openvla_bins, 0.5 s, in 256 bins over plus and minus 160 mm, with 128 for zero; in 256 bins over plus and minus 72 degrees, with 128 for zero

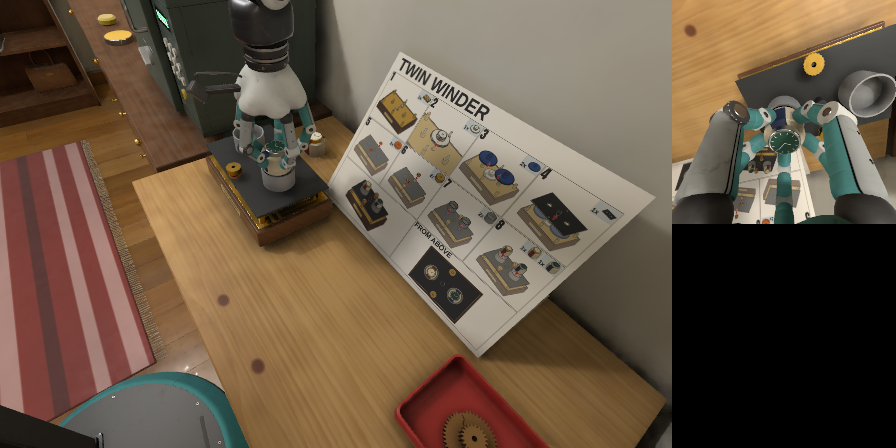R -102 -123 572, -5 65 76, 61 -58 54, 44, tips 0 -29 146, 29 -9 146, 18 25 146, -17 24 146, -28 -9 146. Camera 505, 5 -65 -76

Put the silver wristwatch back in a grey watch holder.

127 134 136 128 128 128 46 128 128 128 128 128 128 128 128 128 128 128 128 128 128 128
